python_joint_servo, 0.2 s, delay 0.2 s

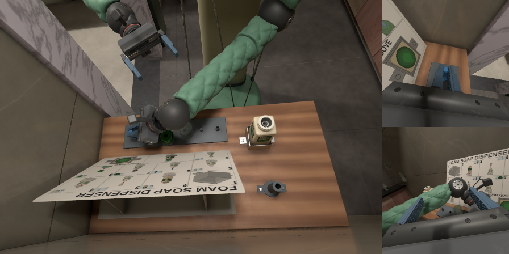R joints -33 57 -27 135 70 14 135, 391 -184 229, 74 66 -7, 67 -75 -1, 110. L joints 1 -6 -35 94 39 -64 123, 538 -294 56, 9 -81 -58, -99 -11 0, 11. Torso joints 930. Camera 752 8 690, -36 -15 -92, -12 99 -12
right.servo_j([-0.569, 0.990, -0.476, 2.353, 1.224, 0.253, 2.353])
right.gripper.move(0.110)
left.servo_j([0.013, -0.107, -0.609, 1.643, 0.681, -1.111, 2.146])
left.gripper.move(0.011)
torso.move(0.930)

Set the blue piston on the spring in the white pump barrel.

right.servo_j([-0.569, 0.990, -0.475, 2.353, 1.225, 0.252, 2.352])
left.servo_j([0.002, -0.099, -0.601, 1.713, 0.668, -1.154, 2.183])
left.gripper.move(0.008)
